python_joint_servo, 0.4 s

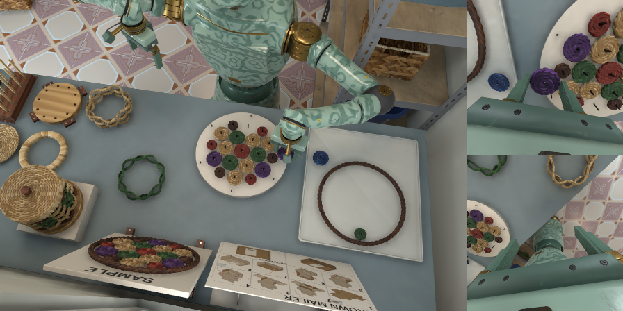R joints 147 51 -85 119 -102 136 -137, 397 -210 280, 0 0 -100, -33 -94 0, 110. L joints 108 69 -82 123 135 -120 93, 466 310 84, 1 1 -100, -5 -100 -2, 57. Torso joints 154. Base. Camera 965 332 1140, -37 -16 -92, -37 93 -1
right.servo_j([2.560, 0.887, -1.490, 2.071, -1.778, 2.366, -2.389])
right.gripper.move(0.110)
left.servo_j([1.890, 1.197, -1.423, 2.140, 2.351, -2.101, 1.616])
left.gripper.move(0.057)
torso.move(0.154)
base.move(0.000, 0.000, 0.000)

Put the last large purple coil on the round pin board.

right.servo_j([2.560, 0.888, -1.490, 2.071, -1.778, 2.365, -2.390])
left.servo_j([1.946, 0.988, -1.473, 2.322, 2.370, -2.041, 1.905])
left.gripper.move(0.049)
